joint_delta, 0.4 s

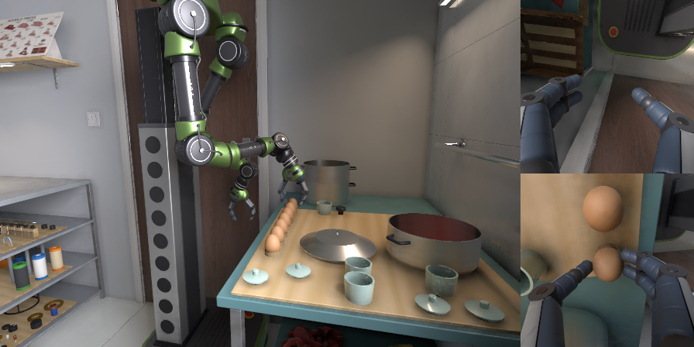R joints -51 -4 100 -30 -72 -126, 366 54 848, -4 0 -100, -100 0 4, 35, tips 0 -27 146, 12 25 147, -12 26 147. L joints -2 -40 101 1 -92 1, 107 220 711, 15 0 -99, -99 0 -15, 64, tips 0 41 145, 12 -40 146, -12 -40 146. Torso joints 714. Base. Camera 506 -1052 1163, -23 96 -18, 97 23 -1

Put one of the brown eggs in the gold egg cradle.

R500501502500497499483t500508498i500494498m500492498 L500500500500500500501t500500500i500500500m500500500 B500500500
